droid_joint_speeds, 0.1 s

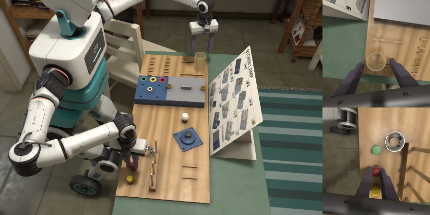R joints 120 76 -124 120 -86 83 134, 371 -355 43, 1 0 -100, 100 -3 1, 21. L joints 108 38 -106 67 105 -90 -42, 571 297 122, 0 0 -100, -93 -36 0, 75. Torso joints 256. Base. Camera 604 -866 1049, -13 63 -77, 98 19 -2

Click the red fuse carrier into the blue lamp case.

[0.03, 0.00, 0.03, 0.00, 0.04, 0.06, 0.00, 0.92, 0.00, 0.01, 0.00, 0.00, 0.00, 0.00, 0.00, 0.42, 0.000, 0.000, 0.000, 0.00]
